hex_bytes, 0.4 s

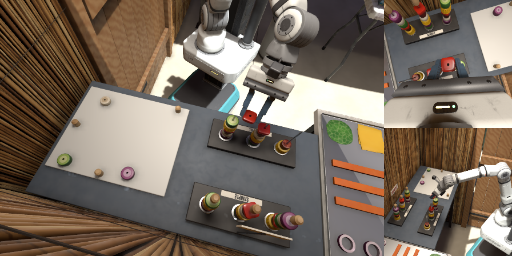R 192 467 280, -23 85 -48, -91 -1 42, 35. Camera 665, 6 89 45, 100 -6 0

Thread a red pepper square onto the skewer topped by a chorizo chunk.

6CB3647B88CC8016DDB2C
